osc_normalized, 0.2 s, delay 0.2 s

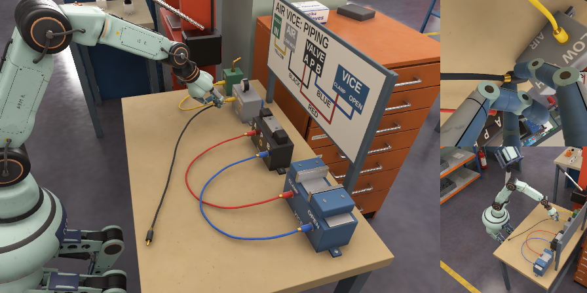R 602 163 89, 54 9 -84, 82 13 55, 21, tips 0 28 102, 12 2 142, -14 3 143. Base. Camera 342 -771 711, 22 73 -64, 96 -28 1

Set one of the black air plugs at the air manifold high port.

[0.057, -0.007, -0.012, -0.001, -0.010, -0.050, 0.92, 0.000, 0.000, 0.000, 0.000, 0.000, 0.000, 0.000, 0.000, 0.000, 0.000, 0.000, 0.000]
